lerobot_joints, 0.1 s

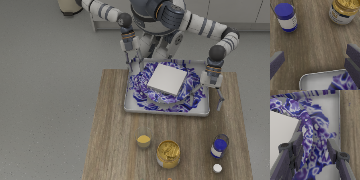R joints 127 -12 91 94 -100 -61 70, 321 254 115, 21 53 -82, 70 -67 -25, 44. L joints 138 132 93 118 74 74 23, 250 626 122, 58 35 -73, 59 -80 9, 105. Torso joints 369. Camera 886 1008 1194, -35 -49 -80, -76 65 -6
{"right_j1.pos": 127.1, "right_j2.pos": -11.7, "right_j3.pos": 91.1, "right_j4.pos": 94.1, "right_j5.pos": -100.4, "right_j6.pos": -60.8, "right_j7.pos": 69.8, "right_grip.pos": 37, "left_j1.pos": 137.7, "left_j2.pos": 131.6, "left_j3.pos": 92.8, "left_j4.pos": 118.2, "left_j5.pos": 74.2, "left_j6.pos": 74.4, "left_j7.pos": 22.8, "left_grip.pos": 87, "t1.pos": 369.5}

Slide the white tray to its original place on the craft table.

{"right_j1.pos": 129.8, "right_j2.pos": -14.9, "right_j3.pos": 88.4, "right_j4.pos": 87.8, "right_j5.pos": -97.0, "right_j6.pos": -65.8, "right_j7.pos": 64.8, "right_grip.pos": 37, "left_j1.pos": 140.4, "left_j2.pos": 130.8, "left_j3.pos": 84.2, "left_j4.pos": 114.8, "left_j5.pos": 57.8, "left_j6.pos": 62.7, "left_j7.pos": 29.1, "left_grip.pos": 87, "t1.pos": 369.4}
